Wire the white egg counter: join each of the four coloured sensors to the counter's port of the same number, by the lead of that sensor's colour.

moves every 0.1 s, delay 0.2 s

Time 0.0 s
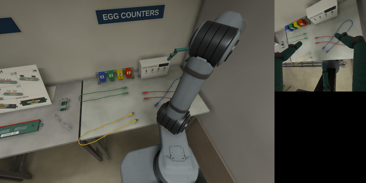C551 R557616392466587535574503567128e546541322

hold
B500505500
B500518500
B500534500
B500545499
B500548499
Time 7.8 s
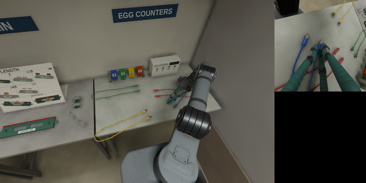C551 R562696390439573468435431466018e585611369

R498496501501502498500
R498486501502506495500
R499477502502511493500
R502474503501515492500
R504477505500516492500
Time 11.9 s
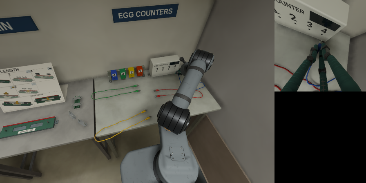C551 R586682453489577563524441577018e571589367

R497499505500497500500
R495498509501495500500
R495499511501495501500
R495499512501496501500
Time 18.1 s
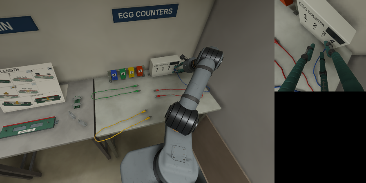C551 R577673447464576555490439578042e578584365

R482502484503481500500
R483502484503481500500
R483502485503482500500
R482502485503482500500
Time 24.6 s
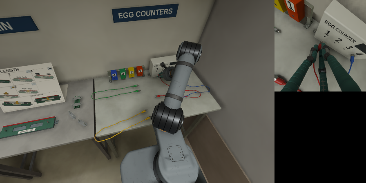C551 R546682443474571565509435575017e555579368

hold
R498499505
R496498510
R496499513
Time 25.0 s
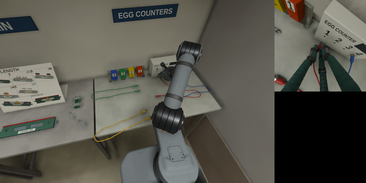C551 R546682443473571565509435575017e555579368

R496499513500501500500
R497499511501501500500
R498499509
R498499510
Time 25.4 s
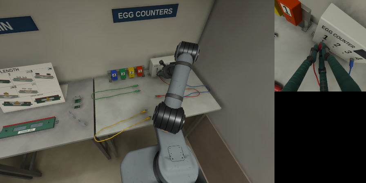C551 R544682449474571565510435575017e553580370

R498498514
R498498517
R497498520
hold
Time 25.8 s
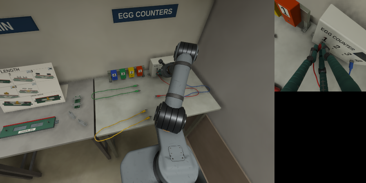C551 R543682451474573563509436577017e552581372

R498498516
hold
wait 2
R499498510
R500499505
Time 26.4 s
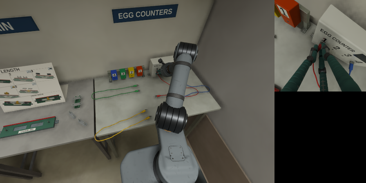C551 R543682453473573563509437577017e552582373

R501500502
R501501499
hold
hold
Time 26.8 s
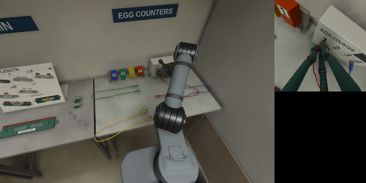C551 R543682451474571565509435575017e552581371

hold
R501501499500501500515
hold
hold
hold
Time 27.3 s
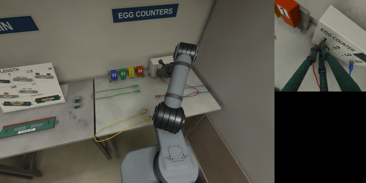C551 R543682451474571566510434575017e552582371

hold
hold
hold
hold
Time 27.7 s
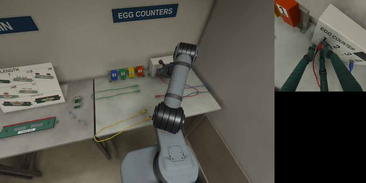C551 R544682451474571566510434575032e552582371

R503489492499501499500
R505478483497503498500
R496476478494508497500
R483482478491513495510
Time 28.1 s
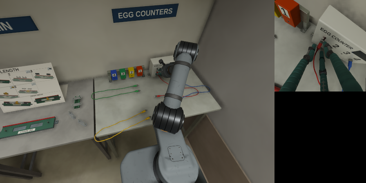C551 R544679448476572565511435575032e552580369

R471492483490515495500
R466500487490515495500
R467504489490516496500
R466503490491517496500
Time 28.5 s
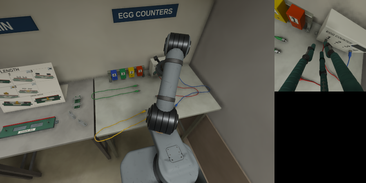C551 R537673440492580559521443580040e538567363

R465503490493517496500
R464503489495517497500
R463503490497518496500e447515487
R465502490499519495500
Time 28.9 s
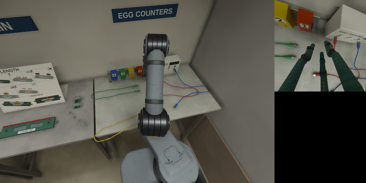C551 R520675435511587548541452578042e512567360

R464502489502518494500
R466501491504517493500
R466501492504517492500
R467504492504516491500
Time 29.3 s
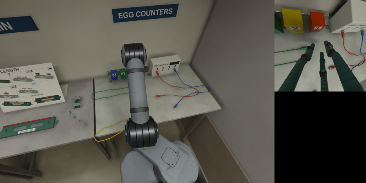C551 R505675431530585544556447563042e491575354

R469513492505515490500
R475521494505514490500
R487526497504511492500
R498526499502508494500
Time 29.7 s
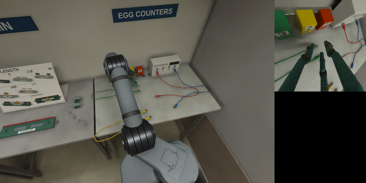C551 R493679427548578540562437548042e477585353

R502516500501504497500
hold
hold
R500499500500500500500
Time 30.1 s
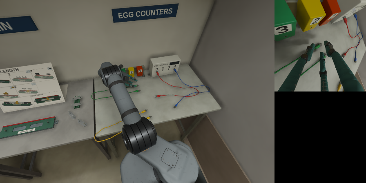C551 R491688427558573537561431539042e470601355

hold
R502505502500499500488
R502513504500498500500
R504517505500498500500
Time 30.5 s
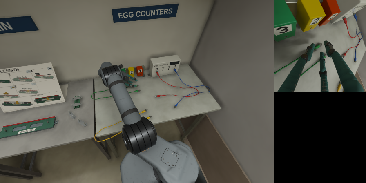C551 R491688427558573537561431539042e470601356

R504517505
R503513504
R501507501500499500500
R501505500500499501470
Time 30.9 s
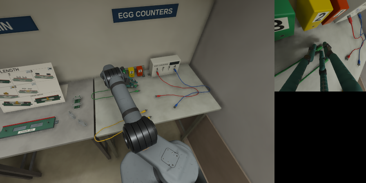C551 R492695429557573538560431541030e471606357

R501506500
R501507500
R502506500
hold
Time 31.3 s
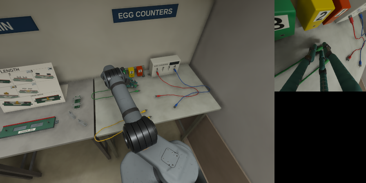C551 R492695430556573539560431541024e471607358

hold
hold
hold
hold
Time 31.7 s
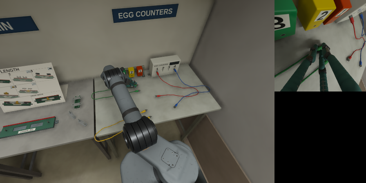C551 R492695430556573540560431541020e471607358

hold
hold
hold
hold
hold
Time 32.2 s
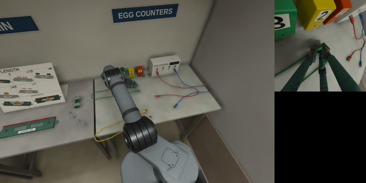C551 R492695430556573540560431541019e471607358

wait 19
R501493499499499500500
R499483498499497502500e501481493
R496480499498492505500e506469490
R496484498496487507500
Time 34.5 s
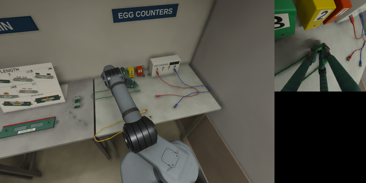C551 R492694429556573539560432542018e471606357

R497488499495484507500
R497490500495484507500
R496490499495484507500
R496489499496483506500
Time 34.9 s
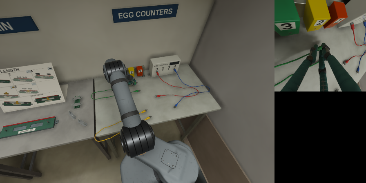C551 R491687429542579545557439555018e476591354

R497490499496483505500
R497491499496483505500
R495491498497482504500
R495491497498482503500
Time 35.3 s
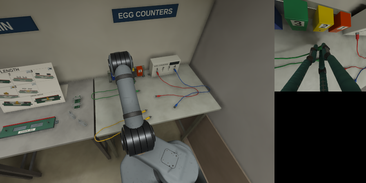C551 R489683428523585548545447572018e483579353

R493492496499482502500
R493494496500482502500
R491496496502482502500
R491497496503482503500
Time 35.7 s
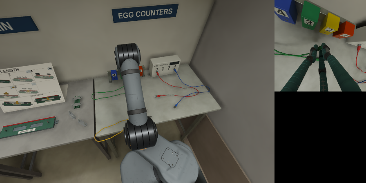C551 R486679427506587549525451583018e490571352

R490499494504483503500
R490500495505483503500
R490502496507484503500
R490502497507484504500
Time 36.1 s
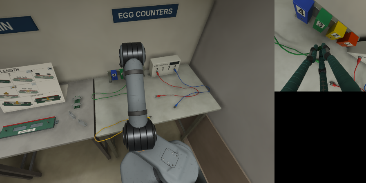C551 R482677425489585552504448585018e495570349

R490503498507484505500e513512499
R489505500507484506500e515513506
R491506504508484506500e517516509
R492506506507485506500e518519515
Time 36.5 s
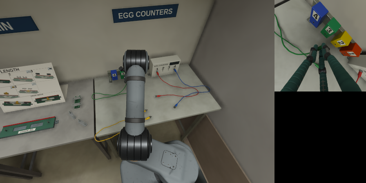C551 R478678423471578555486439578018e499575347

R493506507505488506500
R496506507504492505500
R498505504502496503500
hold
